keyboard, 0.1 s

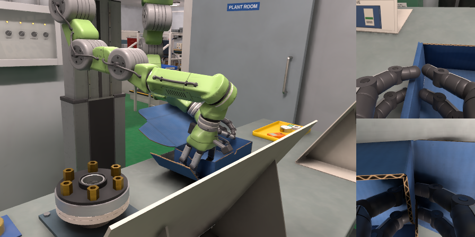R 62 369 754, -19 97 17, -66 0 -75, 0, tips 18 -9 143, 18 4 142, -18 7 143, -18 -5 143. L 201 325 928, 77 51 -38, -50 11 -86, 1, tips 18 15 145, 18 -2 137, -18 -14 146, -18 12 145. Base. Camera 1269, 1 27 96, 100 -5 0

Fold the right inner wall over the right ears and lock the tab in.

L> x1 thumb 0 -8 -4 index 0 10 -5 middle 0 12 -6 ring 0 -11 -6
